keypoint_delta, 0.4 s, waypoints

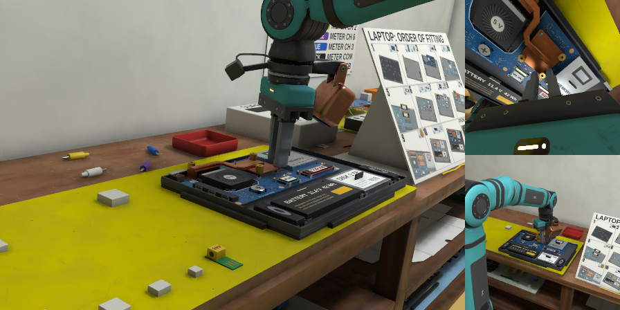R 96 230 854, 0 100 1, -31 -1 95, 17. Camera 1086, 3 27 96, 100 -10 0

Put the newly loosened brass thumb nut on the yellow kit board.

R499500501495500513507501481
